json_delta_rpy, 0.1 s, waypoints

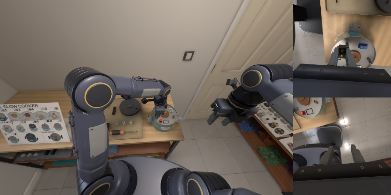R 282 -264 1222, 0 0 -100, 0 -100 0, 48. L 407 -25 1051, 0 0 -100, 99 14 0, 19. Base. Camera 51 8 1592, 67 8 -74, 11 -99 0

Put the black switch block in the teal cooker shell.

{"right": {"position": {"x": -0.1, "y": 0.2, "z": 0.0}}, "left": {"position": {"x": -0.8, "y": -49.8, "z": -2.8}, "rotation": {"roll": -0.2, "pitch": 0.0, "yaw": 2.3}, "grip": 0.09}, "base": {"forward": 0.2, "left": -0.6, "turn_left": 0.0}}
